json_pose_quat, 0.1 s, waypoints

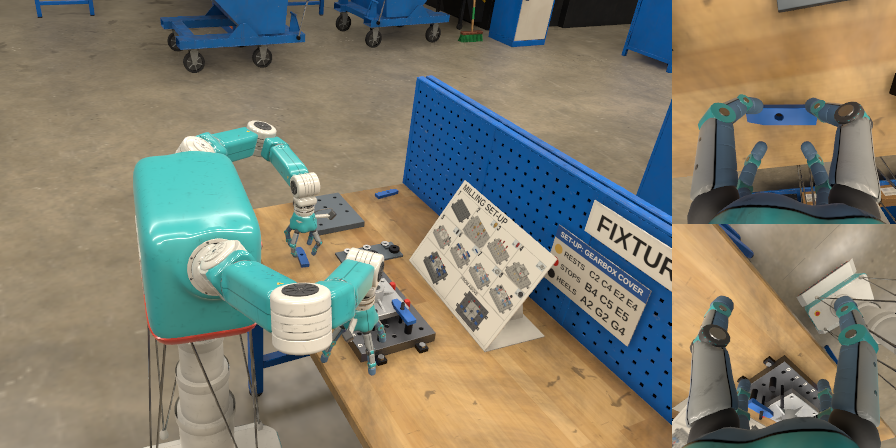R 289 -359 166, -1 0 -100, -17 98 0, 126, tips 0 -73 123, 72 0 123, 0 72 123, -72 0 123. L 341 206 43, 0 0 -100, 67 -74 0, 64, tips 0 39 123, 38 0 123, 0 -38 123, -39 0 123. Base. Camera -117 -1244 1079, 31 79 -53, 94 -32 6
{"right": {"position": [0.289, -0.359, 0.166], "rotation": [0.005, 0.087, -0.996, 0.000], "gripper": 0.126, "thumb": [0.000, -0.073, 0.123], "index": [0.072, 0.000, 0.123], "middle": [0.000, 0.072, 0.123], "ring": [-0.072, 0.000, 0.123]}, "left": {"position": [0.341, 0.206, 0.043], "rotation": [0.002, 0.933, 0.359, -0.002], "gripper": 0.064, "thumb": [0.000, 0.039, 0.123], "index": [0.038, 0.000, 0.123], "middle": [0.000, -0.038, 0.123], "ring": [-0.039, 0.000, 0.123]}, "base": [0.000, 0.000, 0.000]}

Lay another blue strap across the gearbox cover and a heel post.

{"right": {"rotation": [0.001, 0.085, -0.996, -0.001]}, "left": {"position": [0.341, 0.206, 0.039], "rotation": [0.000, 0.933, 0.360, -0.002], "gripper": 0.055, "thumb": [0.000, 0.035, 0.123], "index": [0.034, 0.000, 0.123], "middle": [0.000, -0.034, 0.123], "ring": [-0.034, 0.000, 0.123]}}
